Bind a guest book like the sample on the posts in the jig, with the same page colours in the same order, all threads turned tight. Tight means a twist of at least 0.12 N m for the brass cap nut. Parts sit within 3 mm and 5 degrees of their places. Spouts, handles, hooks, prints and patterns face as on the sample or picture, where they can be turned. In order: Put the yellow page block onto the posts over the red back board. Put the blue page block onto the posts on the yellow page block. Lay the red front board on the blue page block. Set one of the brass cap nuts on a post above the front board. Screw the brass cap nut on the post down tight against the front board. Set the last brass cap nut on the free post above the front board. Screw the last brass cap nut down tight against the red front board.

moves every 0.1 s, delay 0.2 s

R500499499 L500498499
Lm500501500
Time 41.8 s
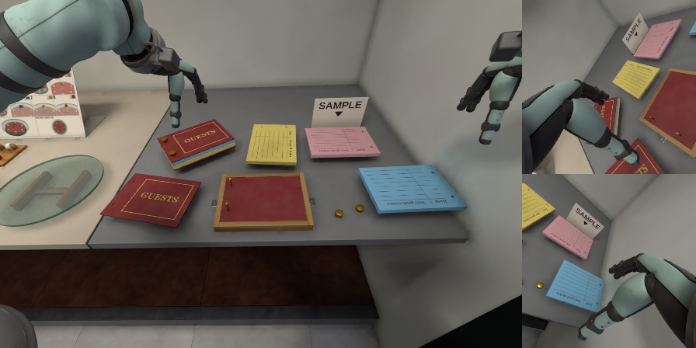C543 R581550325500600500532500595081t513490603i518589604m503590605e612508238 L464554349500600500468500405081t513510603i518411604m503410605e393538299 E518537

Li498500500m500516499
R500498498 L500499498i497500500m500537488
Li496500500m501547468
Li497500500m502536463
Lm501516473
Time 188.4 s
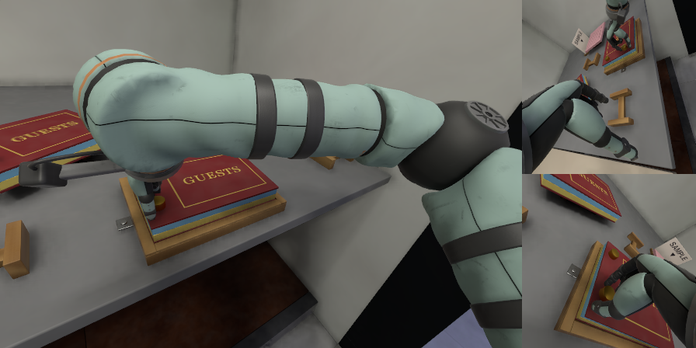C533 R469564312500600500465500594018t513519605i513564606m505536562e553521299 L414538257500600500466500406054t513506605i513415605m505464563e379527175 E478512

R512499492i500495499
R509498487i500494499
R508498491i500492499
R507498501i501491499
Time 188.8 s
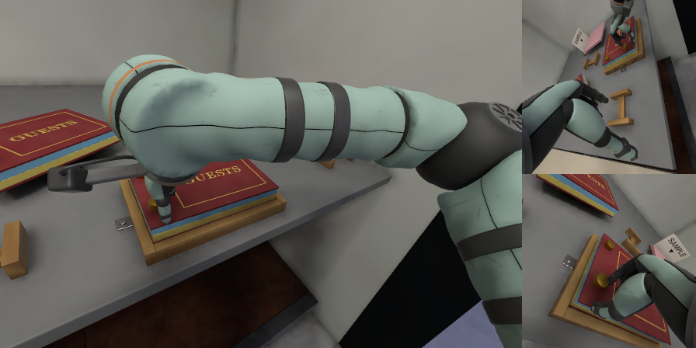C534 R474564310500600500466500594019t513519604i512565606m505536562e556521298 L414538256500600500466500406054t513506605i513415605m505464563e379526174 E478512

R496499518
R485499528i500501500
R483500518
R486499503
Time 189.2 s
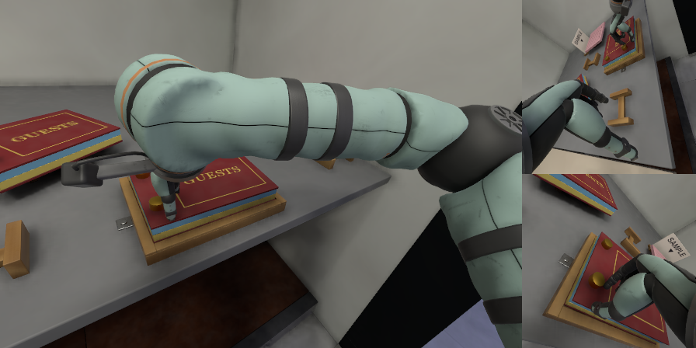C533 R473564315500600500466500594015t513519604i513557605m505536562e558521299 L414538257500600500466500406054t513506605i513415605m505464563e379527175 E478512

R487497497i500502500
R487498499t504504500
R490499506t505507500
R493499511t504510500
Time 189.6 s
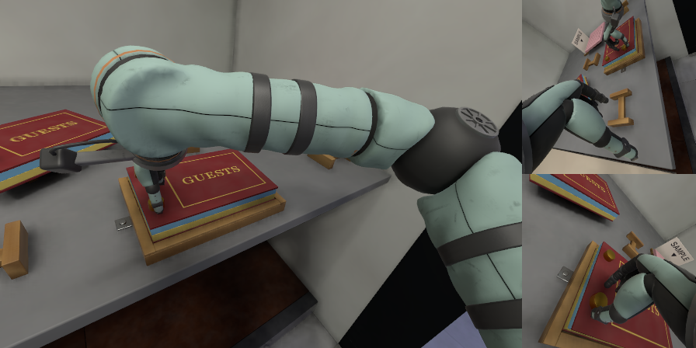C533 R467564317500600499465501594023t509512605i513559605m505536562e551523299 L414538256500600500466500406054t513506605i513415605m505464563e379527175 E478512

R493498508t501512499
R495498499t498512499
R506498481t498504499
R517498470t498498500
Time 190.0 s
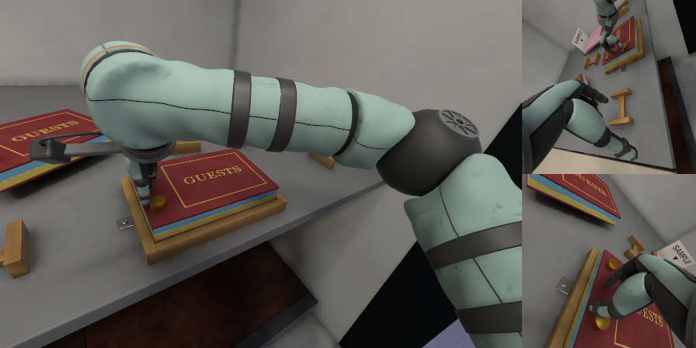C533 R463564319500600499466501594016t515520605i513560605m505536562e547524299 L414539257500600500466500406054t513506605i513415605m505464563e380526174 E478512

R520498480
R517499496t499497500
R515499501i500499500
R515499498i500496500
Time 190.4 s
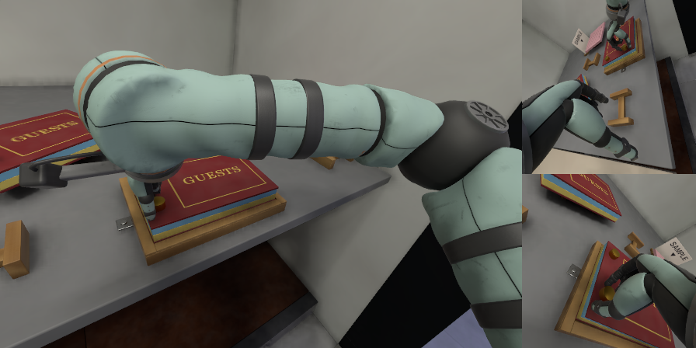C533 R469564312499600500466499594017t513520604i513563605m505536562e551521299 L414538256500600500466500406054t513506605i513415605m505464563e379527175 E478512

R512498492i500494500
R509498488i500493500
R509498492i501491499
R508499498i502491499
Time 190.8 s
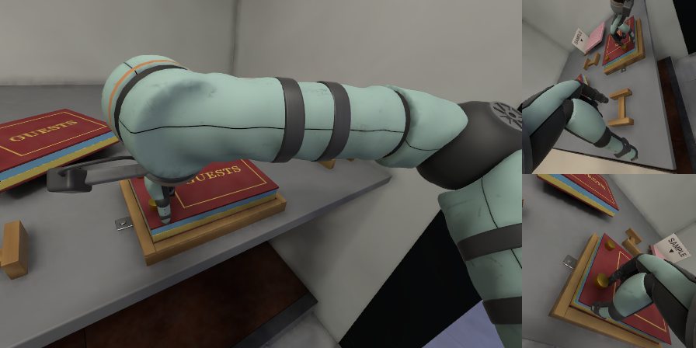C534 R474564310500600500466500594019t513519604i512565606m505536562e556520298 L414538256500600500466500406054t513506605i513415605m505464563e379526174 E478512

R506499501
R503499501i500501500
Ri500503500
hold
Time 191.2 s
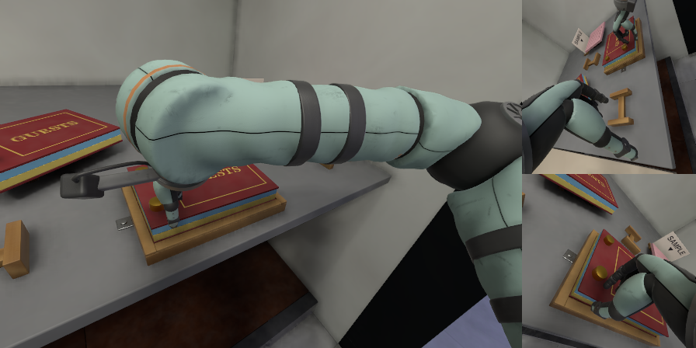C533 R476564310500600500466500594015t513519604i513557605m505536562e559520298 L414538257500600500466500406054t513506605i513415605m505464563e379527174 E478512

R499498502
R491499515
R483500526
R483500518
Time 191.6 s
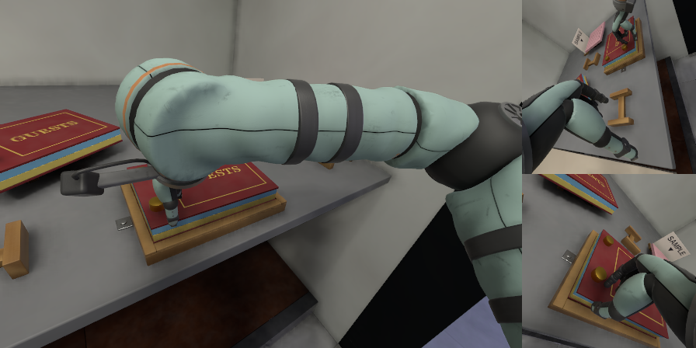C533 R474564313500600500465500594016t513519604i513560605m505536562e557521299 L414538257500600500466500406054t513506605i513415605m505464563e379527175 E478512

R486498503501500500500
R487497497
R487498499
R490499507t505507500
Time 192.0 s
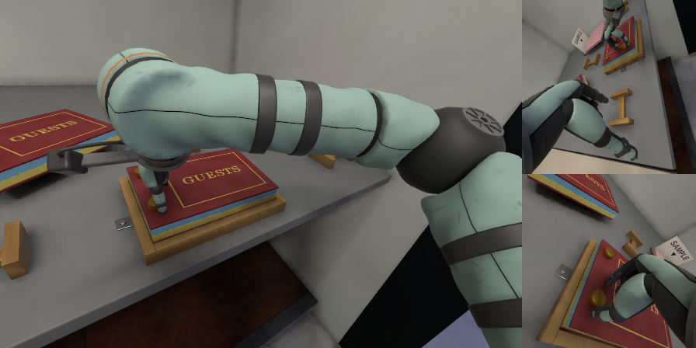C533 R468564317501600500465501594022t509514604i513560605m505536562e552523299 L414538256500600500466500406054t513506605i513415605m505464563e379526174 E478512

R493499511t503509500
R494498507t501511499
R496498498t498510499
R506498481t498503499
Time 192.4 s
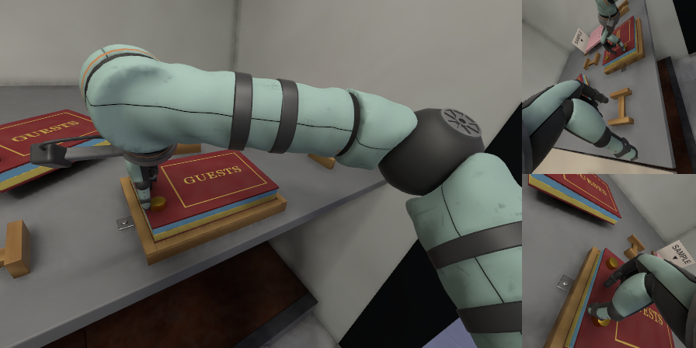C533 R464564320501600500466500594019t516517605i513560605m505536562e548524299 L414539257500600500466500406054t513506605i513415605m505464563e380526175 E478512

R517498470t498498500
R520498480
R517498496t499497500
R515499502
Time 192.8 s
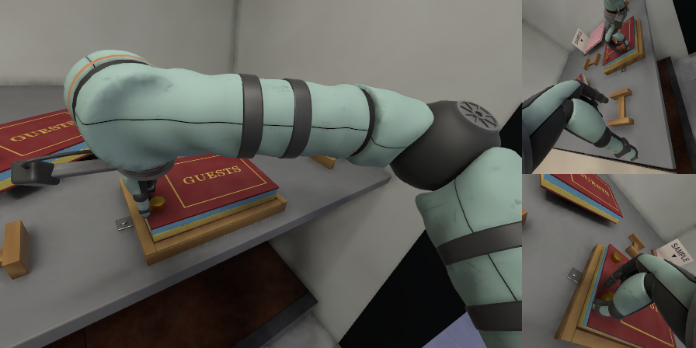C533 R467564312500600501465499594014t513521604i513560605m505536562e549521298 L414538256500600500466500406054t513506605i513415605m505464563e379526174 E478512

R515499499i499496500
R513498492i499495500
R510498487i500493500
R509499491i501491499
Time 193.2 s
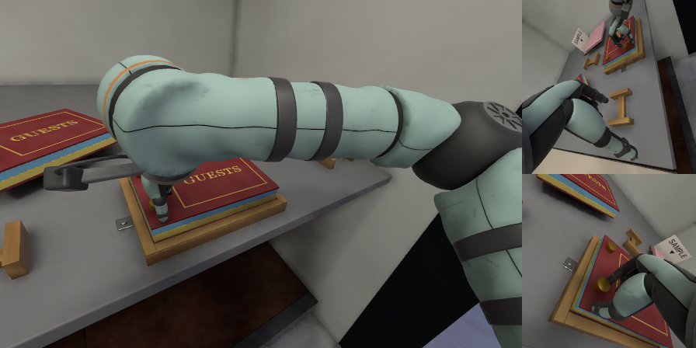C534 R473564311500600500466500594019t513519604i512565606m505536562e555521298 L414538256500600500466500406054t513506605i513415605m505464563e379526174 E478512

R506499501i502490499
R496499517
R485498528i500501500
R483499518
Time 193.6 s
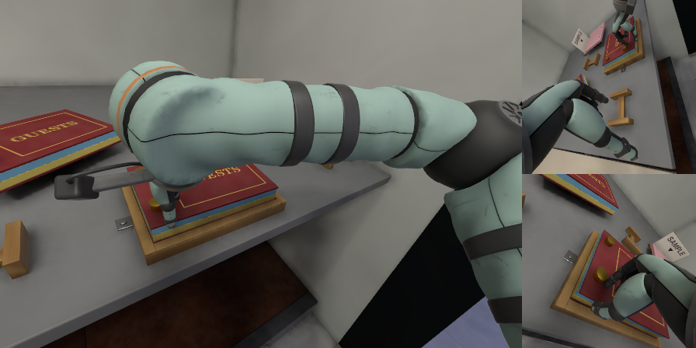C533 R475564311500600500466500594015t513519604i513557605m505536562e558520299 L414538256500600500466500406054t513506605i513415605m505464563e379527175 E478512

R486499503i500503500
R488498497
R488498500t505505500
R490499507t505507500
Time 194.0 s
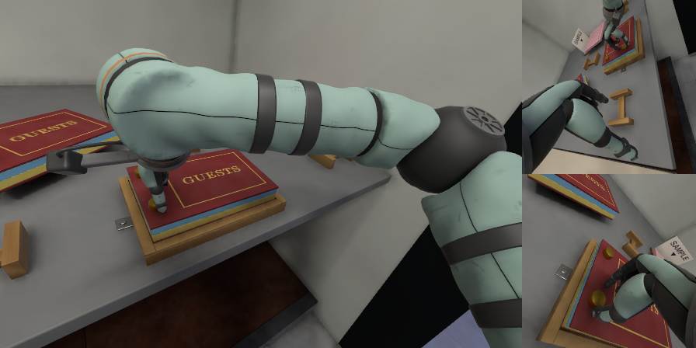C533 R468564317501600500465500594021t509514604i513559605m505536562e552523299 L414538256500600500466500406054t513506605i513415605m505464563e379526174 E478512

R492499511t504510500
R494499507t501512499
R496499497t498510499
R506498481t498503500
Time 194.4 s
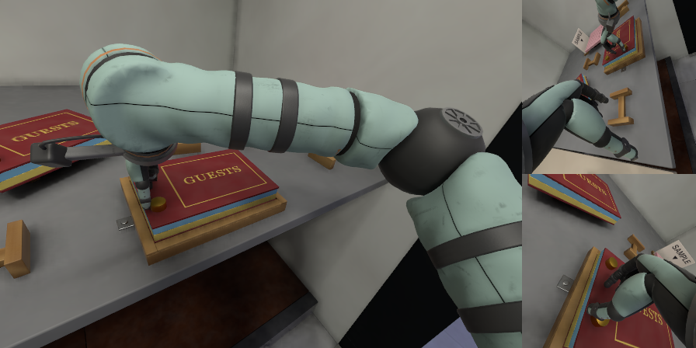C533 R464564320501600500466500594017t515519605i513560605m505536562e547524299 L414539257500600500466500406054t513506605i513415605m505464563e380526175 E478512

R517497470t498498500e512495500
R520498480t498496500
R517499496
R515499502
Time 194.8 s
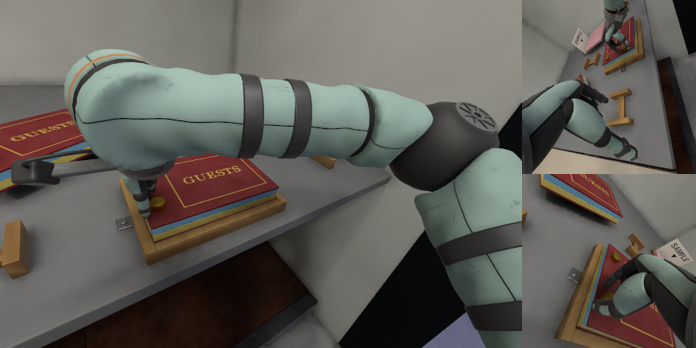C533 R468564311500600501466499594015t513520604i513561605m505536562e551522299 L414538256500600500466500406054t513506605i513415605m505464563e379526175 E478512

R515499499i499496500
R512498491i499495500
R509498487i500493500
R509498492
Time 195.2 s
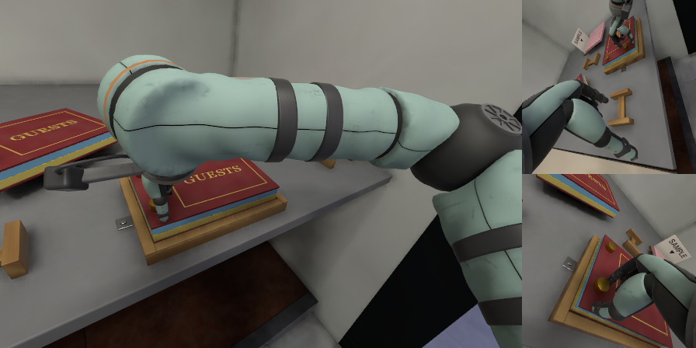C534 R473564311500600500466500594019t513519604i512565606m505536562e555521298 L414538256500600500466500406054t513506605i513415605m505464563e379526174 E478512

R508498498i502490499
R505499501i501493499
R503499501i500500499
Ri500503500
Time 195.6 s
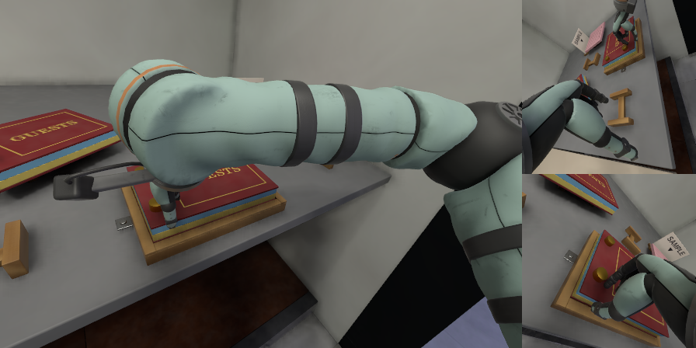C533 R476564309500600500466500594016t513519604i513558605m505536562e558520299 L414538256500600500466500406054t513506605i513415605m505464563e379526174 E478512

hold
R500498501
R492498515
R484499527
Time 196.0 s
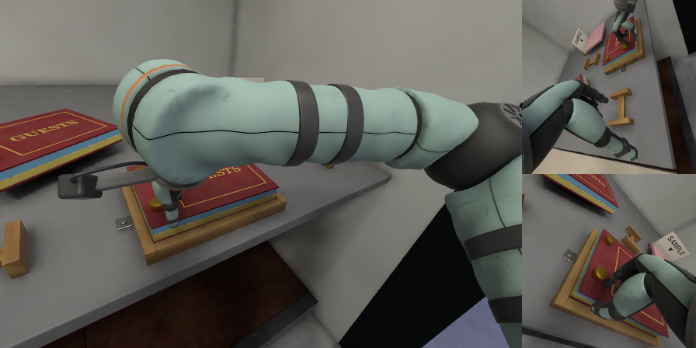C533 R476564310500600500466500594017t513519604i513559605m505536562e559521299 L414538256500600500466500406054t513506605i513415605m505464563e379526174 E478512

R483500518
R486499503
R488497497
R488497499t505504500
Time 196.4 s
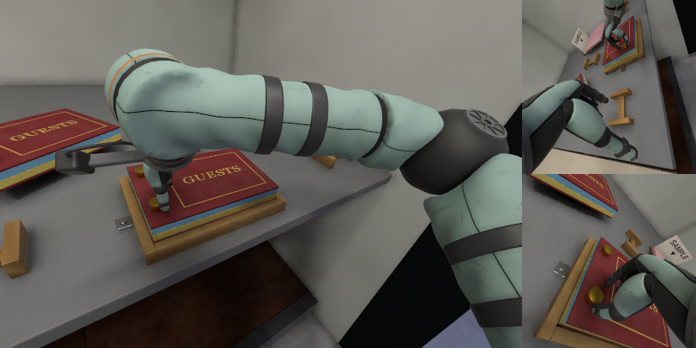C534 R470564317501600500466501594019t510516604i513560605m505536562e554523299 L414538256500600500466500406054t513506605i513415605m505464563e379526174 E478512

R489498506t506507500
R491499510t508510500
R492500508t506515499
R493500500t503518498
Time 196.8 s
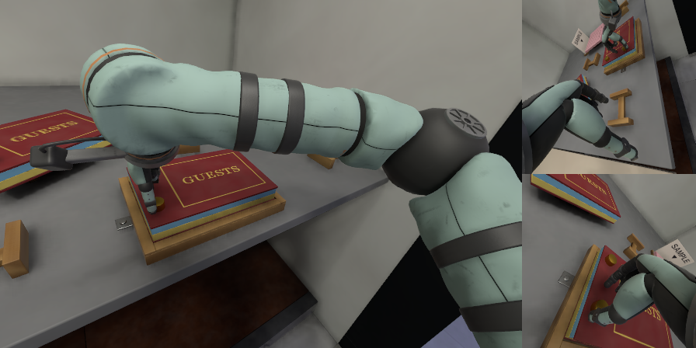C533 R465564318501600500465500594028t511507605i513560605m505536562e548524300 L414538257500600500466500406054t513506605i513415605m505464563e379527175 E478512

R502499488t500511498
R511497479t497500500
R517497485t497495501
R518498496498499502500t497495501
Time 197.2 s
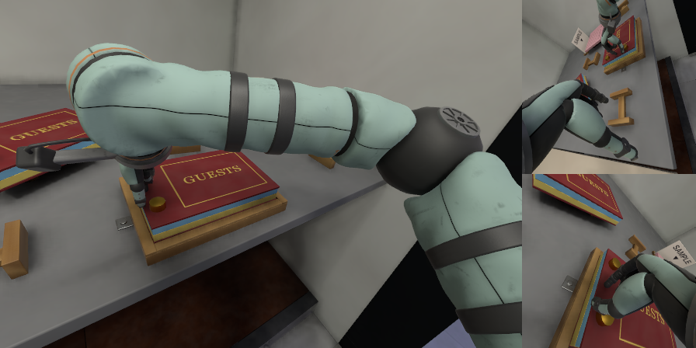C534 R464564316500600500466500594011t516524603i513560605m505536562e547523298 L414538256500600500466500406054t513506605i513415605m505464563e380526174 E478512

R513500503491491508500
R507500504485482516500
R505500504480476521500
R505499504478473524500t500499500
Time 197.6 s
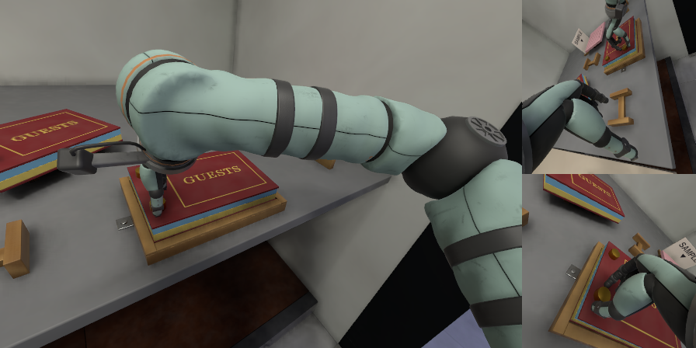C533 R469564314492599491457504590016t513519604i513560605m505536562e556525300 L414538257500600500466500406054t513506605i513415605m505464563e380526175 E478512

R503500504477472525500
R502501504477473525500
R501501504480476523500
R501501504483481519500
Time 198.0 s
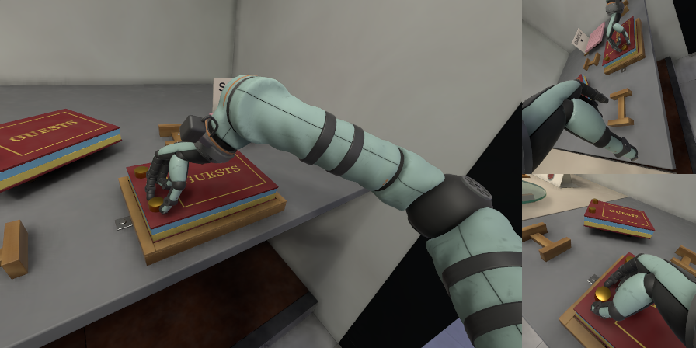C533 R469564314470580448419508559017t513519604i513560605m505536562e570550304 L414538256500600500466500406054t513506605i513415605m505464563e379526174 E478512

R501500501490489512500
hold
hold
hold
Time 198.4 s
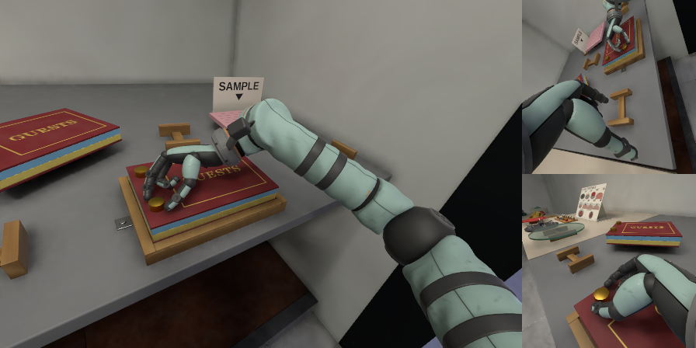C534 R470564315467565431410499543017t513519604i513560605m505536562e568559304 L414538256500600500466500406054t513506605i513415605m505464563e379526174 E478512

hold
hold
R500500500499499500500t500505500i500496500
R500501499499499499500
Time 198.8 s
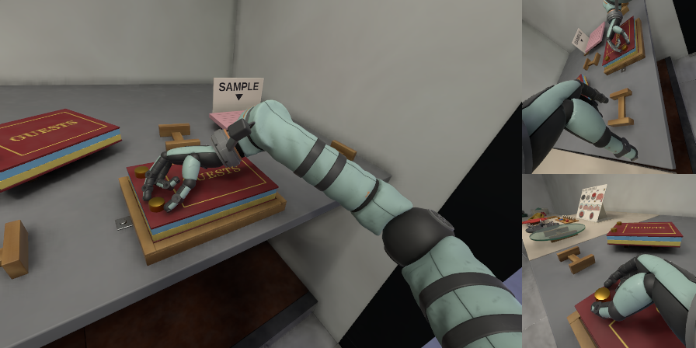C534 R470564315467564431410499543017t513519604i513560605m505536562e568560304 L414538256500600500466500406054t513506605i513415605m505464563e379526174 E478512

Ri500496500
Rt500499500i500496500
Rt500499500i500496500
R501499500t500501500i500499500
Rt501517495i502486495m500500499
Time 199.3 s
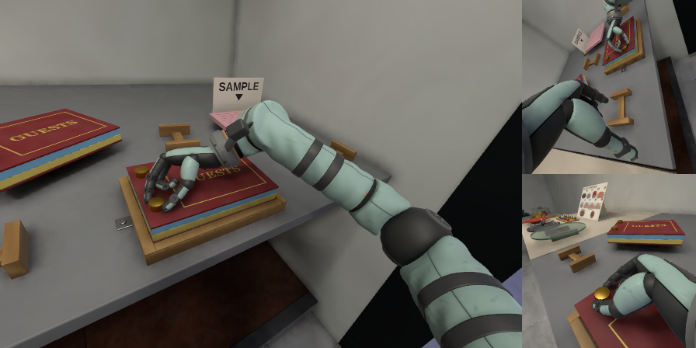C533 R469565315468564430409501542012t513522605i513556605m505536562e567560304 L414538256500600500466500406054t513506605i513415605m505464563e379526174 E478512

R502499499500502500500t503531487i505472486m500500497
R502499498500509500500t504534484i506469483
R503498498500516500500t502527489i504475488m500500497
R503498498500519500500t502519493i503482493m500500497
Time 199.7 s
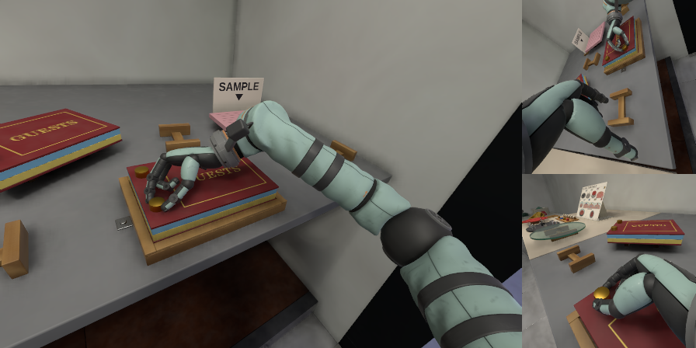C533 R469565315468564430410501543008t513524604i513553605m505536561e567560304 L414538256500600500466500406054t513506605i513415605m505464563e379526174 E478512

R503499498500520501500t502520493i503480492
R502499497501520500500t503525490i503476489m500500497
R502499497501520500500t503523491i503476489
R502499497500521500500t504524490m500500497
